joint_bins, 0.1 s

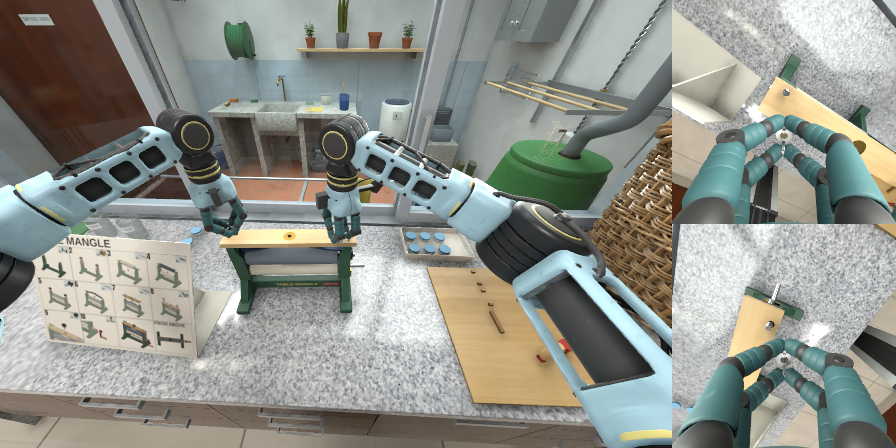R joints 90 11 -73 73 84 -105 -142, 521 -16 276, 2 2 -100, -92 -39 -2, 0, tips 19 -5 130, 19 7 130, -19 6 130, -19 -6 130. L joints 97 45 -83 82 93 -100 160, 545 246 281, 2 -2 -100, 53 -85 3, 0, tips 18 7 129, 19 -6 130, -19 -7 131, -19 5 131. Torso joints 841. Base. Camera 141 0 630, 76 -1 -65, -2 -100 0

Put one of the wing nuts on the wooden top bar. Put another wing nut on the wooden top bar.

130 123 127 120 128 127 121 1 128 128 128 128 128 128 128 128 128 128 128 128 128 126 128 123 127 128 131 0 128 128 128 128 128 128 128 128 128 128 128 128 128 128 128 128
